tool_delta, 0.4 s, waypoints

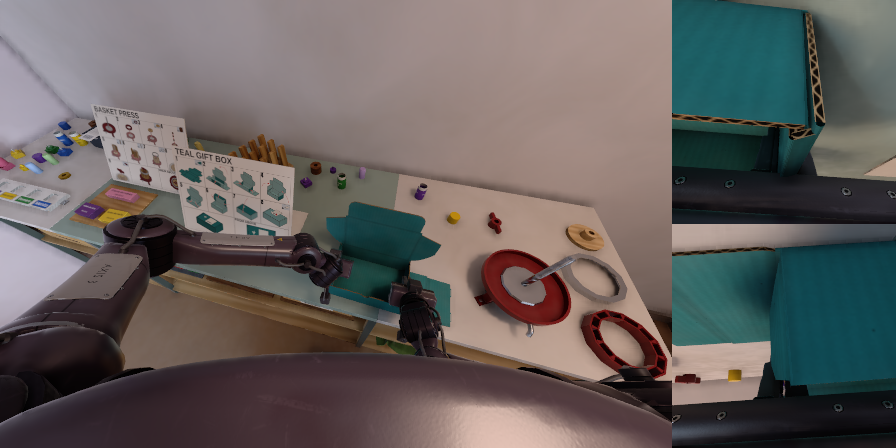R 216 656 256, 18 66 73, -97 0 24, 2. L 7 677 333, 16 84 52, -96 0 29, 9. Base. Head 0 54. Camera 699, 0 81 58, 100 0 0

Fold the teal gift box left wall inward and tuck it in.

R475488468503508502498 L501501504500497500499 B500500500 E499500
